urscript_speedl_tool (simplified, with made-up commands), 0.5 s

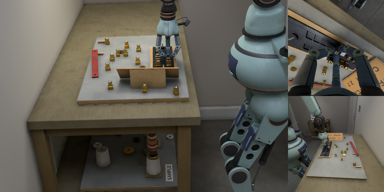R 68 669 1536, -1 100 0, -3 0 -100, 11, tips 0 -12 146, 13 7 146, -13 8 146. Base. Camera 722, -2 49 87, 100 4 0

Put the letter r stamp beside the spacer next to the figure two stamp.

speedl(in_tool([0.000, 0.000, 0.000, 0.00, 0.00, 0.00]), a=5)
rq_move(220)
set_thumb([0.000, -0.012, 0.002])
set_index([0.021, 0.007, 0.007])
set_middle([-0.021, 0.008, 0.007])
set_base([0.000, 0.000, 0.000])
